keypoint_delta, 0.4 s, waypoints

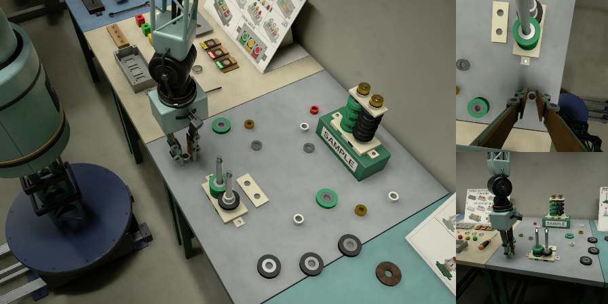R -114 945 686, 0 100 0, -87 0 -49, 24. Camera 970, 0 81 59, 100 0 0

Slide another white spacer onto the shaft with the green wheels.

R501490499493499496506500504
